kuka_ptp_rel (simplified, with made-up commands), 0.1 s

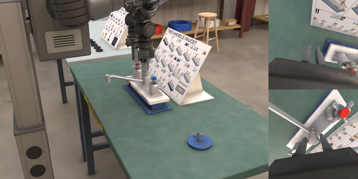R joints 98 -14 -122 91 -56 7 -131, 433 61 992, 0 0 -100, 56 83 0, 43. L joints 94 40 -121 109 -63 -6 -23, 471 301 982, 0 0 -100, 1 -100 0, 15. Torso joints 885. Base. Camera -69 -1150 1505, 31 85 -42, 94 -35 -2

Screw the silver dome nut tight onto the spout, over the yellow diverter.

R: PTP_REL {A1 0.01, A2 0.01, A3 -0.08, A4 -0.13, A5 0.12, A6 0.08, A7 -0.61}
R: GRIP(2.6)
L: PTP_REL {A1 -0.01, A2 -0.05, A3 0.00, A4 -0.06, A5 -0.01, A6 0.03, A7 0.01}
